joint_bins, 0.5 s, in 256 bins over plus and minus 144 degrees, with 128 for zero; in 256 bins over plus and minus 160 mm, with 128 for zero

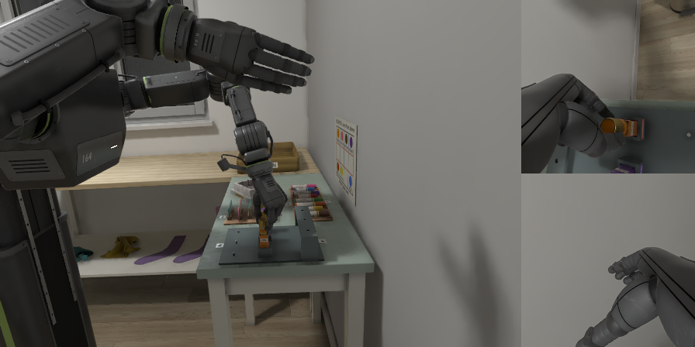R joints 61 71 -33 134 -132 72 -32, 522 -241 435, 72 66 -20, 60 -74 -29, 81, tips 13 -10 103, 18 89 104, 3 90 105, -11 90 102, -24 88 86. L joints 99 19 -120 99 81 -46 36, 475 2 82, -19 23 -95, -63 72 30, 8, tips 13 -25 104, 13 -53 105, 5 -37 54, -8 -34 48, -18 -34 44. Torso joints 709. Base. Camera 508 -695 398, -4 96 -27, 100 3 -6

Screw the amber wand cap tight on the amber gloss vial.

128 128 128 128 128 128 128 255 128 128 128 128 128 128 128 128 128 128 128 128 128 128 128 120 125 138 116 148 111 55 0 128 128 128 128 128 128 128 128 128 128 128 128 128 128 128 129 128 128 128
